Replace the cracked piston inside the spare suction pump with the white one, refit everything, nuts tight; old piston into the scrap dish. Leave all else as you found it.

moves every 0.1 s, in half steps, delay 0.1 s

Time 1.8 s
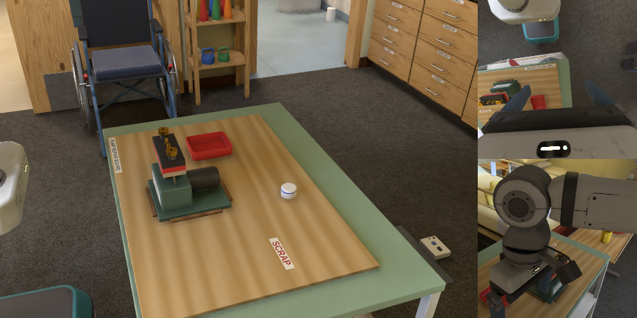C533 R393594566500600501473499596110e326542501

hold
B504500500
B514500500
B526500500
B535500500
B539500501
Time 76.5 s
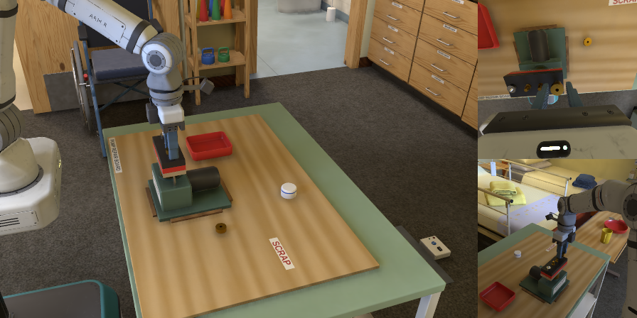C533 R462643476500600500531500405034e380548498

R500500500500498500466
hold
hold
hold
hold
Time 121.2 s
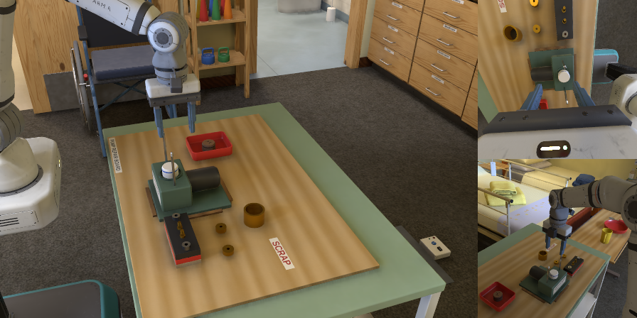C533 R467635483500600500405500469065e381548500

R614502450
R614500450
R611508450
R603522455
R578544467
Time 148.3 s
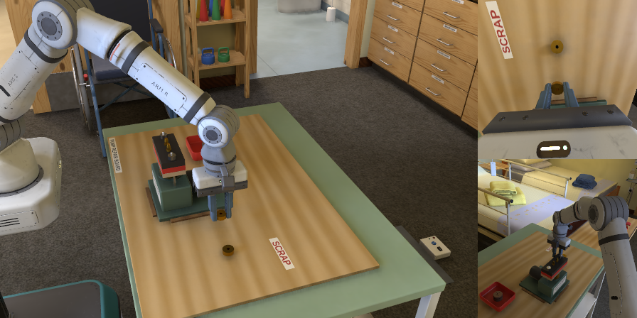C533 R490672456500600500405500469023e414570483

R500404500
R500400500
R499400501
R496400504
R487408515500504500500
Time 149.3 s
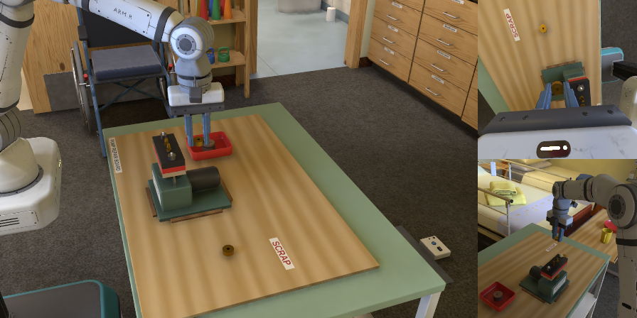C533 R476634473501600500401501483023e391553495

R417502597501524501500
R420502594500524500500
R428506584500522500500
R452524557501516501500
R477538529
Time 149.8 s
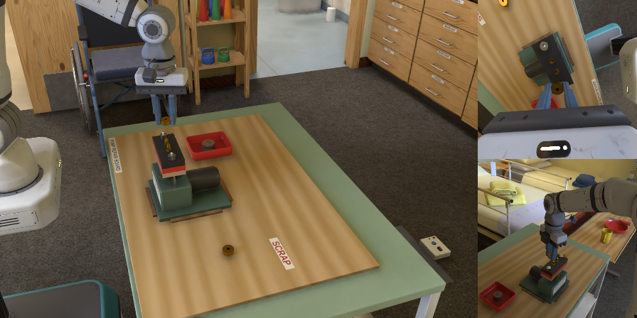C533 R456635497501600499400501504023e370545504

R495530510501502501500
hold
hold
hold
R500500500
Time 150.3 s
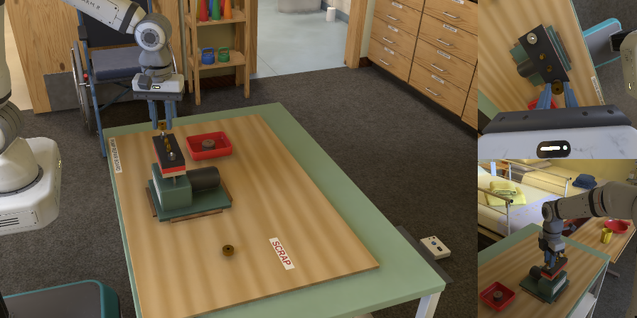C533 R454640499500600500400500506023e370545505

hold
R500502500
R501508499
R500512500
R500512500
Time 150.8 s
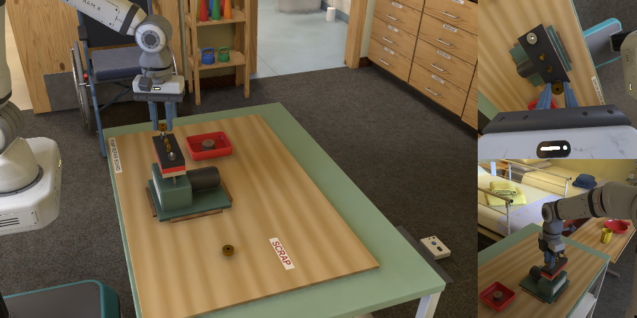C533 R454641499500600500400500506023e370545505

R500510500
hold
hold
R499502499500546500500
R499502499500592500500
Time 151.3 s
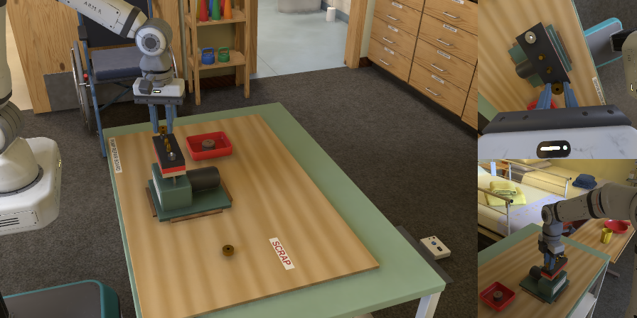C533 R454643499500600500400500510023e371545505

R499502499500610500500
R499502499500610500500
R500502497500612500500
R500502497500612500500
R500502497499612501500
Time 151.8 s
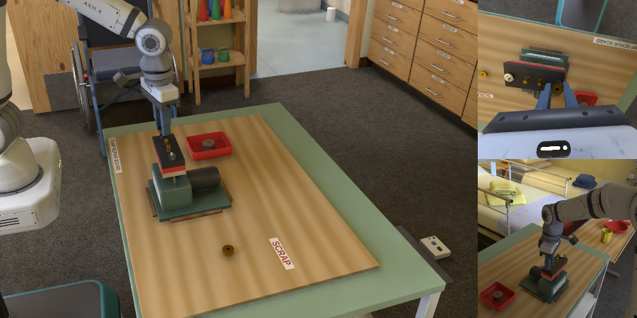C533 R455643499500600501455500589023e371545505

R499502499499612501500
R499502499497612500500
R499502499497612500500
R499502499499612501500
R499502499499610501500
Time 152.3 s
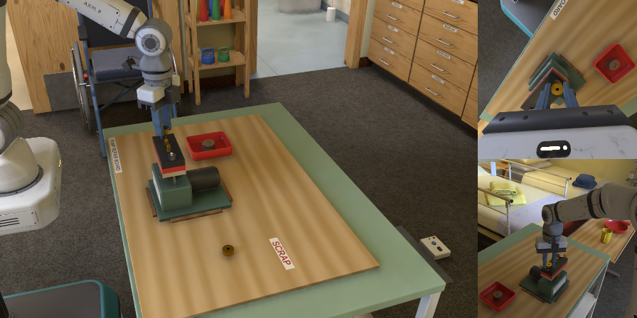C533 R455643499500600500553500585023e371545505

R499502499499610501500
R499502499499610501500
R499502499499612501500
R499502499499612501500
R499502499499610501500
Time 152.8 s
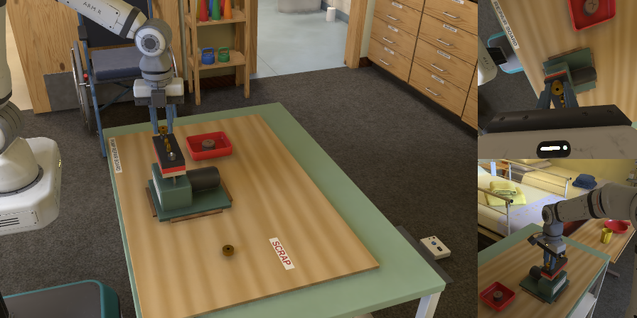C533 R454643499500600501600500499023e371545505

R499502499499610501500
R499502499499610501500
R499502499499612501500
R499502499499612501500
R499502499499604501500
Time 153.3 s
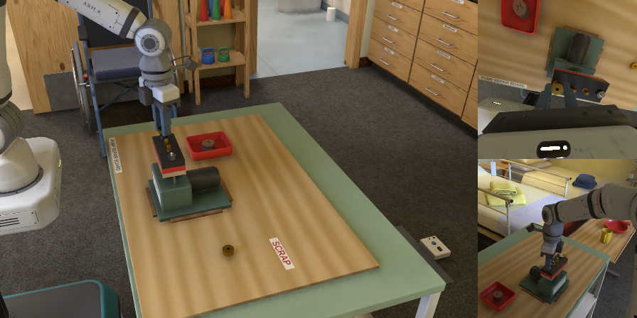C533 R454643499501600500551500414023e371545505

R499502499499564501500
R499502499499524501500
hold
hold
R499502499499498501511
hold
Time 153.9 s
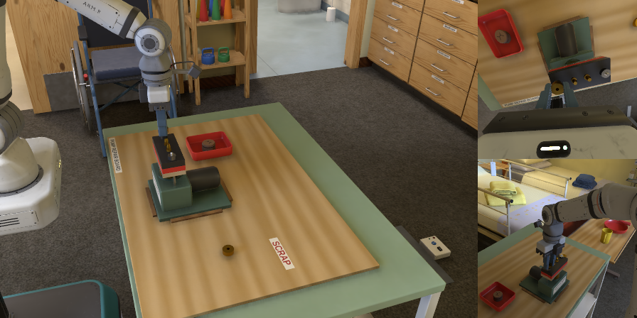C533 R454643499501600500514500401023e371545505

hold
hold
R500498500500492500500
R500498500500456500500
R500500500500418500500
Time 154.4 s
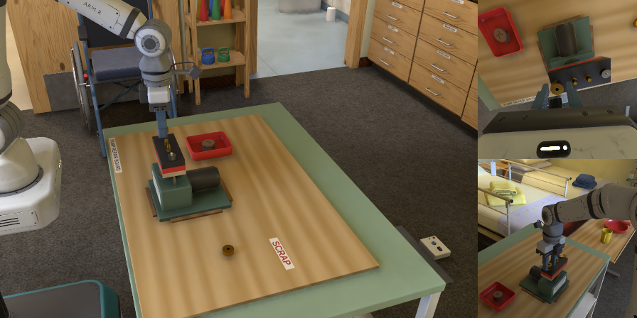C533 R454643499500600500517500401034e371545505

R501500501500398500500
R500500500501394501500
R500500500501394501500
R500500500500394500500
R500500500500394500500
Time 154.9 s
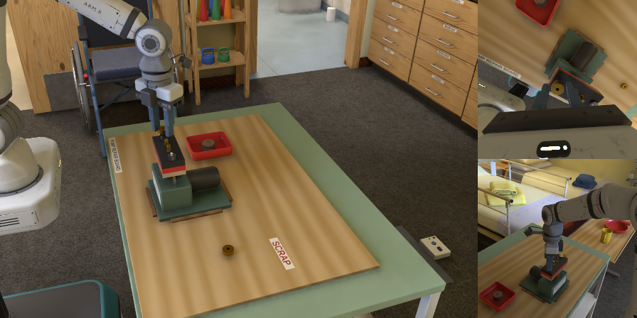C533 R454643499500600500586500450034e371545505

R500498500500394500500
R501498499501394501500
R500500500501394501500
R500500500500394500500
R500500500500394500500
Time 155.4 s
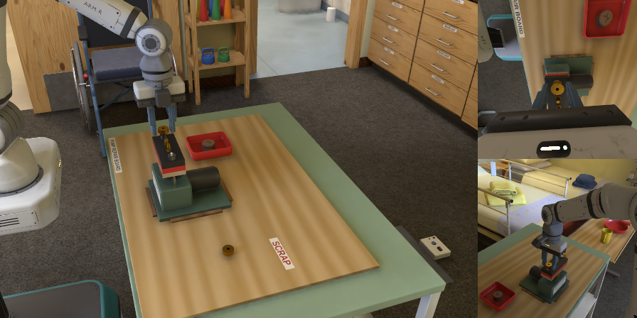C533 R454643499500600500590500544034e371545505

R500500500500394500500
R500500500501394501500
R500500500501394501500
R500500500500394500500
R500500500500394500500
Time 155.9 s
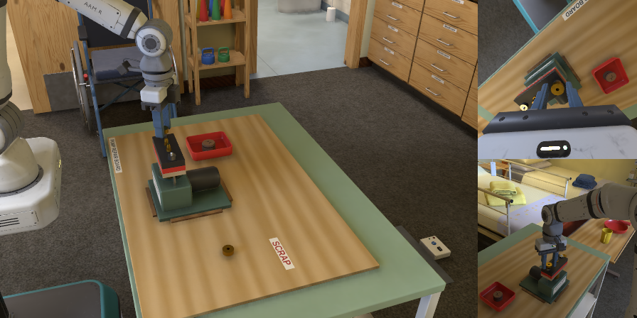C533 R454643499500600500513500599034e371545505

R499498501500394500500
R500498500500394500500
R500500500500394500500
R500500500501394501500
R500500500501394501500
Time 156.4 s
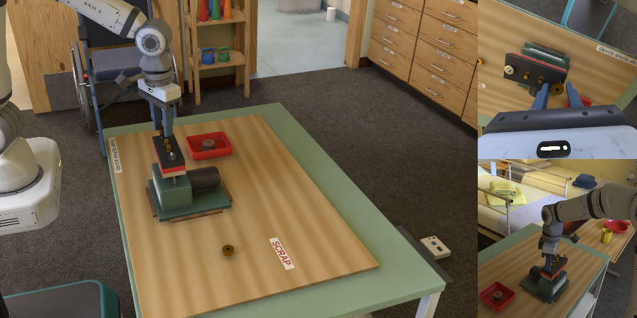C533 R454643499500600500425500566034e371545505

R500500500500394500500
R499500499500394500500
R499500499500394500500
R500500500500394500500
R500498500500394500500
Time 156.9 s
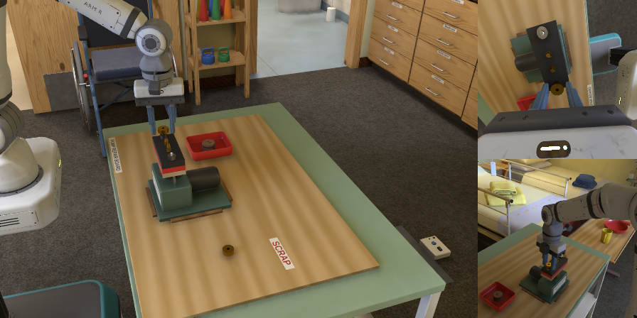C533 R454643499500600500403500475034e371545505

R500498500500400500500
R500500500501436501500
hold
hold
R500500500501500499466
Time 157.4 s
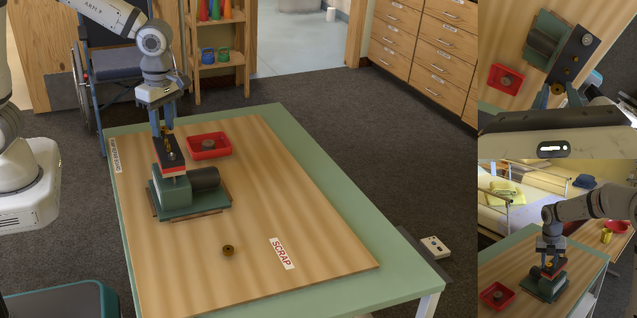C533 R454643499499600500441500420034e371545505

hold
hold
R500498500
hold
hold
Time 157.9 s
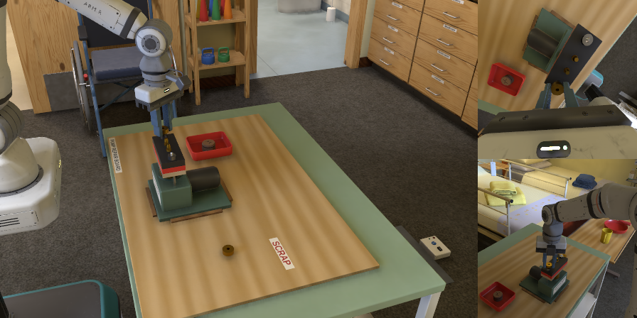C533 R454643499500600501441500420023e371545505

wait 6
R500496500499544501500
R500496500497588500500
R500496500499606499500
R500496500500606500500
R500496500500606500500
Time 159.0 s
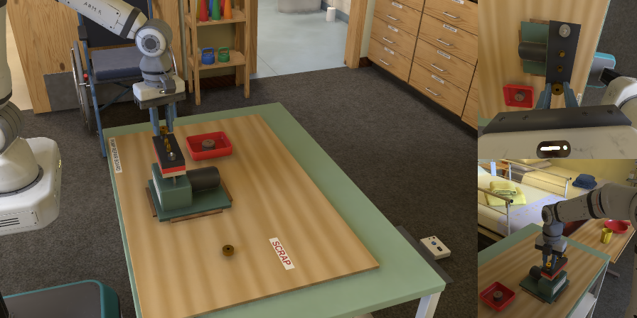C533 R454643499500600500409500459023e371545505

R500496500497606500500
R500496500499606501500
R500496500500606500500
R500496500500606500500
R500496500500606500500
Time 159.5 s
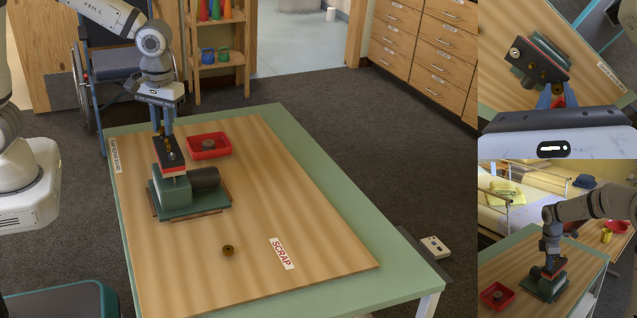C533 R454643499500600500415500553023e371545505

R500496500500606500500
R500496500500606500500
R500496500500606500500
R500496500499606501500
R500496500499608501500
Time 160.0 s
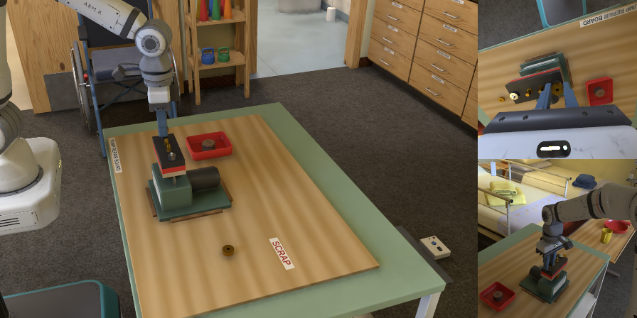C533 R454643499500600501496499600023e371545505

R500496500499608499500
R500496500499606499500
R500496500499606501500
R500496500499606501500
R500496500499606501500
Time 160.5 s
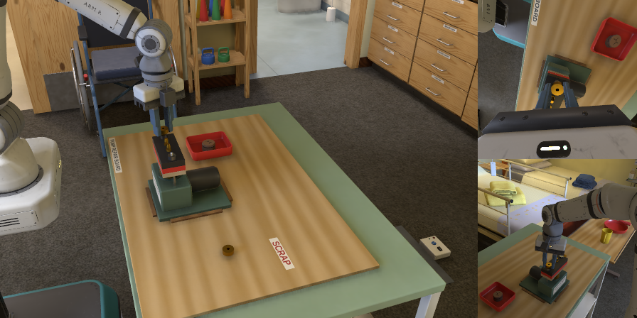C533 R454643499500600500581500558023e371545505

R500496500500606500500
R500498500499606501500
R500498500499606501500
R500498500499606501500
R500498500499606501500
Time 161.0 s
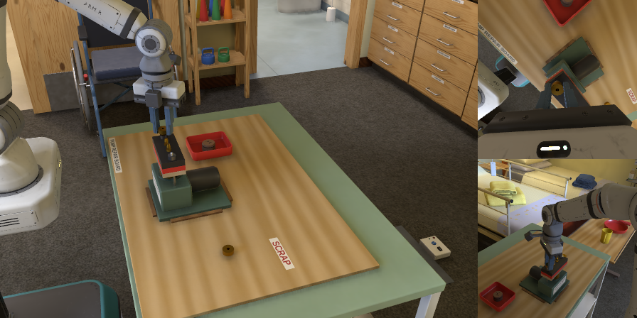C533 R454643499500600500594500465023e371545505

R500496500499606501500
R500498500499606501500
R500498500499600499500
R500496500499564499500
hold
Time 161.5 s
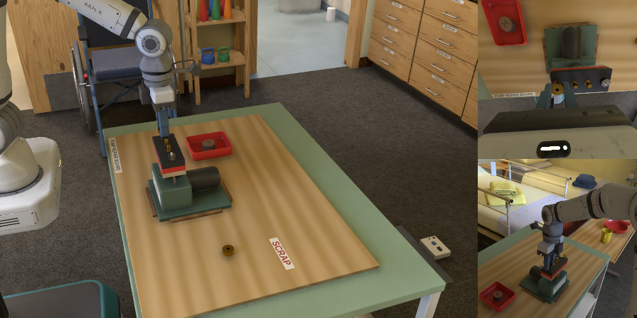C533 R455643499500600500525500403023e371545505

R500496500500504500500
hold
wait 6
R500494500500500500511
hold
hold
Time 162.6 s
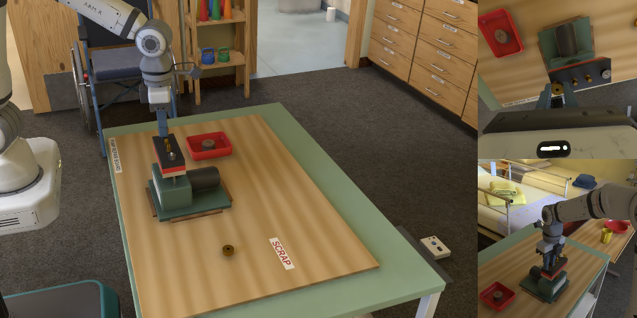C533 R455643499500600501514501401023e371545505

hold
hold
hold
R499502499499476501500
R499502499500434500500
R500500500500404500500
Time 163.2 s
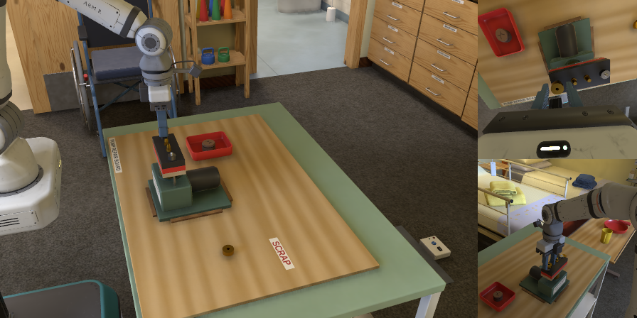C533 R455643499500600500521500402034e371545505

R499498501500396500500
R499500501500394500500
R500500500500394500500
R501500499501394501500
R500498500501394501500
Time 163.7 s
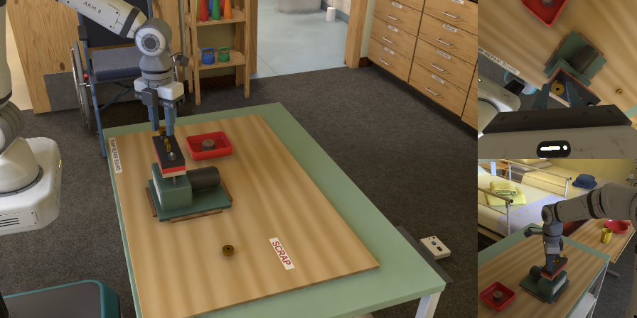C533 R454643499500600500591500459034e371545505

R500500500500394500500
R500500500500394500500
R500500500500394500500
R500500500501394501500
R500500500501394501500
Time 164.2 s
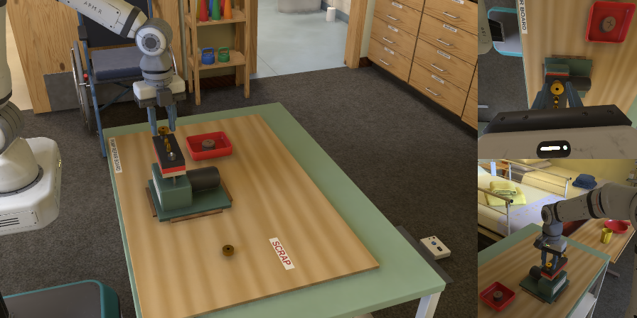C533 R455643499500600500585500553034e371545505

R500500500500394500500
R500500500500394500500
R497498500500394500500
R500498500500394500500
R500500500500394500500
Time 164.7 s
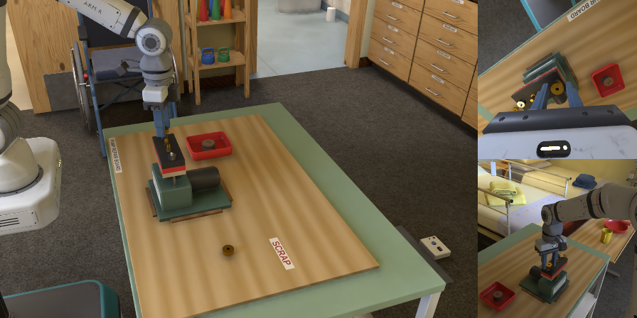C533 R454643499500600500504500600034e371545505

R500500500501394501500
R500500500501394501500
R500500500500394500500
R500500500500394500500
R500498500500394500500
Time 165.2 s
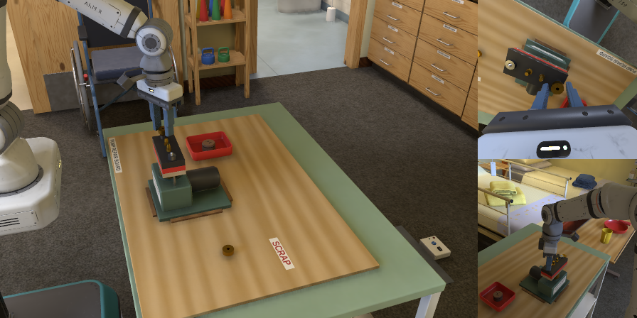C533 R455643499500600500419500559034e371545505

R500500500500394500500
R500500500500394500500
R500500500500394500500
R500500500501394501500
R499500499501394501500
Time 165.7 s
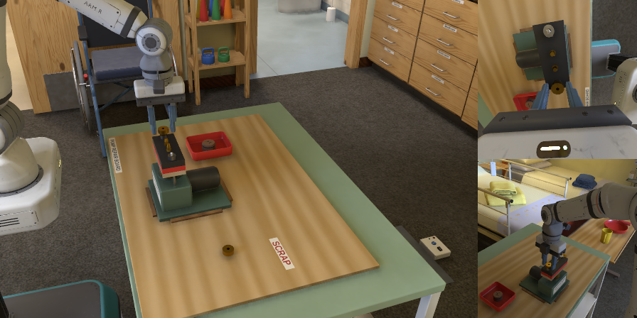C533 R455643499500600500406500465034e371545505

R499498499500416500500
R500498500501458499500
hold
R500500500500500500500
R500500500500502500466
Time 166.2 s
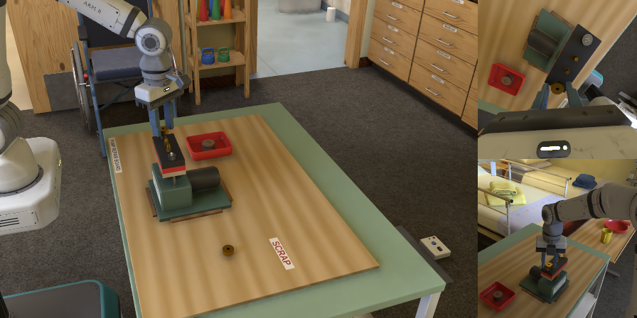C533 R455643499500600500441500419034e371545505

hold
R500500500500500500500
hold
hold
hold
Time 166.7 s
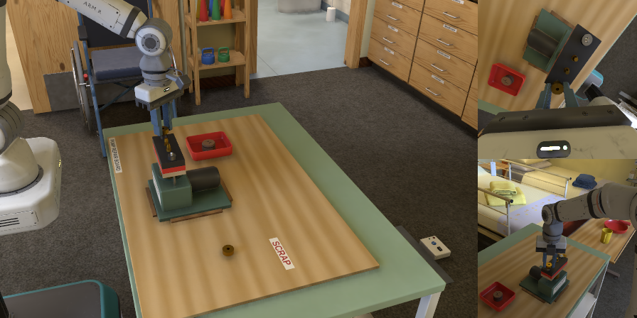C533 R455643499500600500440500420023e371545505

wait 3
R500500500500544500500
R500500500500588500500
R500500500499604501500
R500500500499606501500
R500500500499606501500
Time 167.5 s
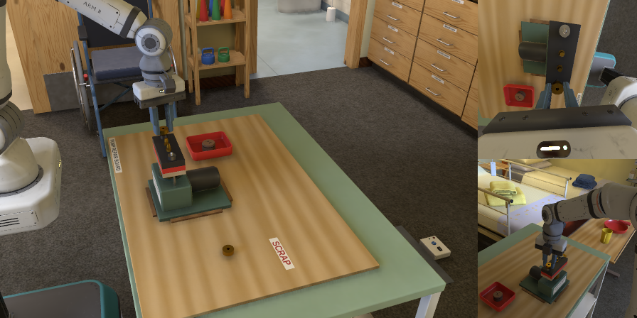C533 R454643499500600500409500459023e371545505

R500500500499606501500
R500500500499606501500
R500500500499606501500
R500500500499606501500
R500500500499606501500
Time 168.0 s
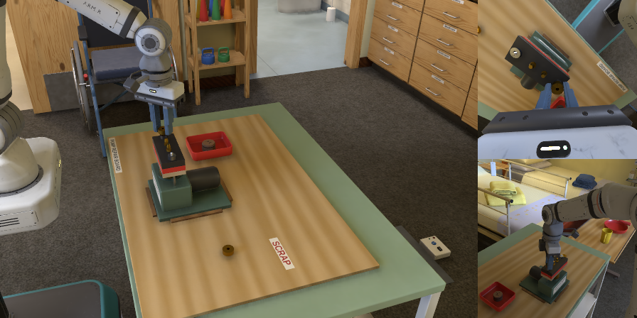C533 R454643499500600500415500553023e371545505

R500500500499606501500
R500500500500606500500
R500500500500606500500
R500500500499606501500
R500500500499608501500
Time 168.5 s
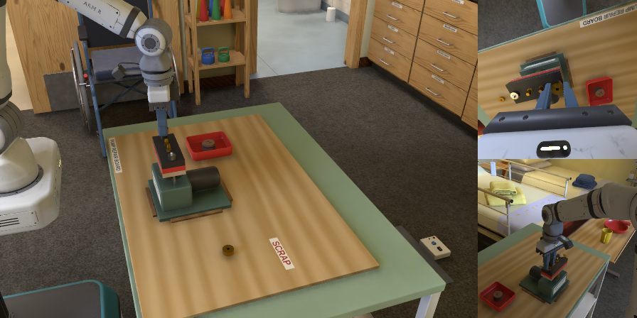C533 R454643499500600500496500600023e371545505

R500500500500608500500
R500500500499606499500
R500500500497606500500
R500500500499606501500
R500500500500606500500
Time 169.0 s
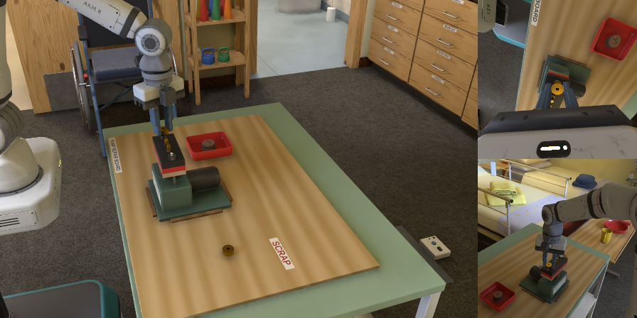C533 R454643499500600500581500558023e371545505

R500500500500606500500
R500500500499606501500
R500500500499606501500
R500500500500606500500
R500500500500606500500
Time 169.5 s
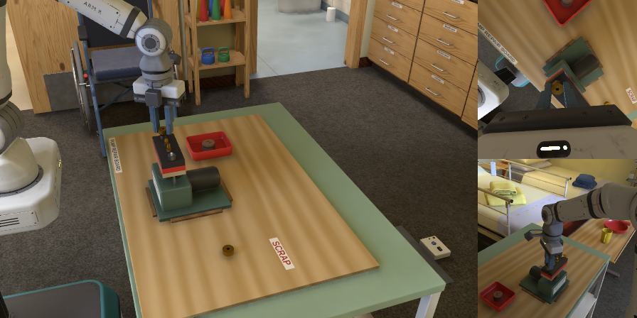C533 R454643499500600500594500465023e371545505

R500500500499606501500
R500500500499606501500
R500500500500600500500
R500500500500564500500
hold
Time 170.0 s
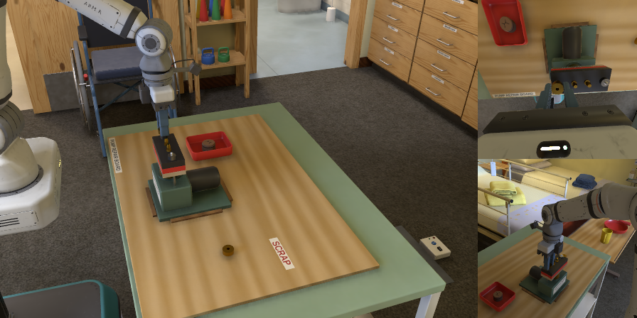C533 R455643499500600500525500403023e371545505

R500500500500504500500
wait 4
R500502500
R500504500
hold
hold
R500504500500500500511
hold
hold
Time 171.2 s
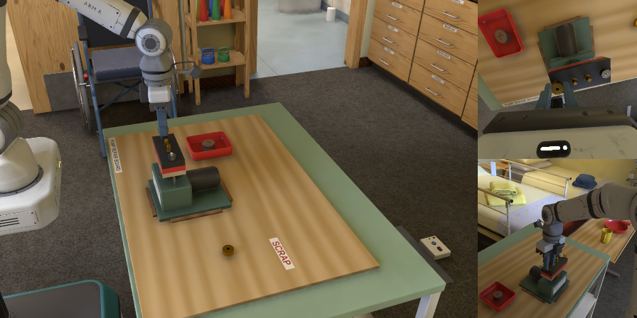C533 R455643499500600500514500401023e371545505

hold
hold
hold
R500500500500476500500
R500500500500434500500
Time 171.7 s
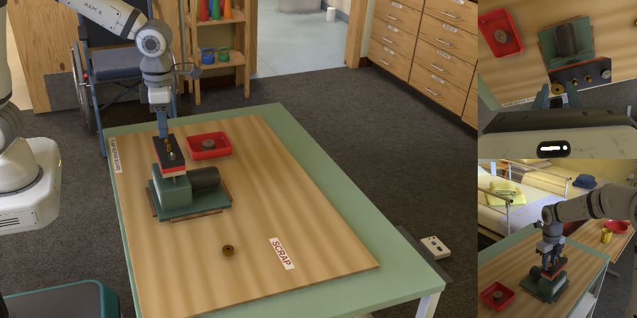C533 R455644499500600500516500401034e371545505

R500500500500404500500
R500498500500396500500
R500498500500394500500
R500500500500394500500
R500500500500394500500
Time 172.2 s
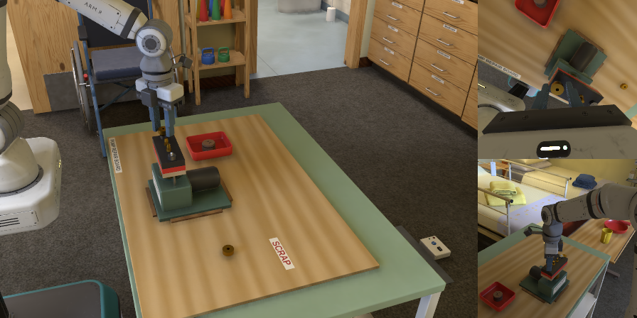C533 R455644499500600500587500450034e371545505

R500500500500394500500
R500500500501394501500
R499500499501394501500
R500500500500394500500
R500500500500394500500
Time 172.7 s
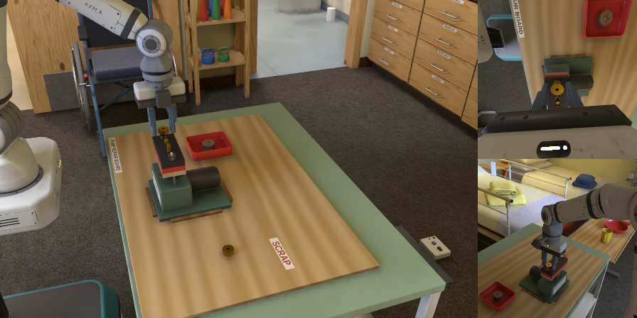C533 R455644499500600500590500544034e371545505

R500500500500394500500
R500500500501394501500
R500498500501394501500
R500498500500394500500
R499500499500394500500
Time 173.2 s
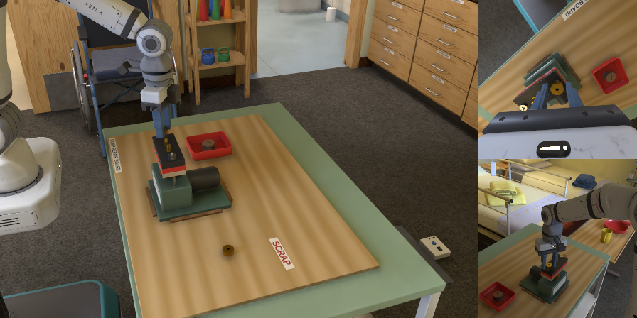C533 R455644499500600500513500599034e371545505

R500500500500394500500
R500500500500394500500
R500500500500394500500
R500500500500394500500
R500500500501394501500
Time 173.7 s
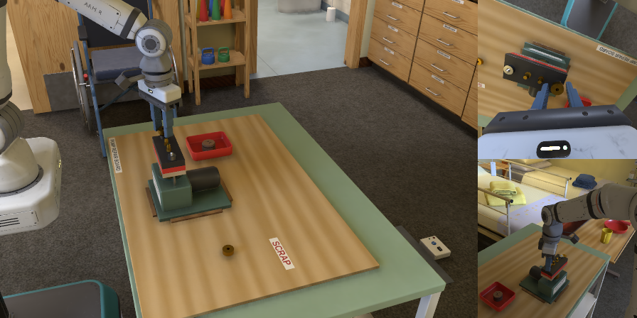C533 R454644499500600500425500566034e371545505

R500500500501394501500
R500500500500394500500
R500500500500394500500
R500500500500394500500
R500500500500394500500
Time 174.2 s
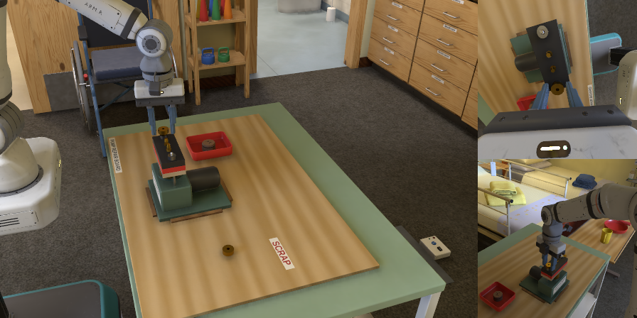C533 R455644499500600500403500475034e371545505

R499498499500394500500
R500498500500416500500
R500500500500458500500
hold
hold
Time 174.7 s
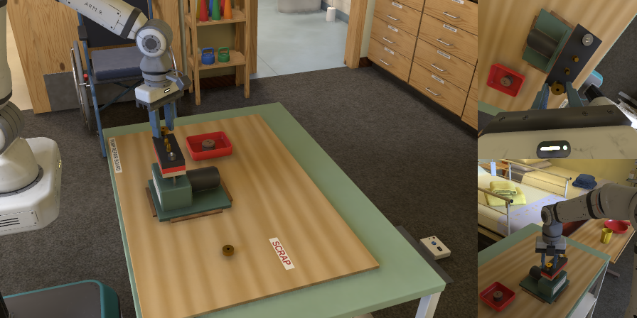C533 R455644499500600500441500419034e371545505

R500500500500502500466
hold
hold
hold
R500498500
hold
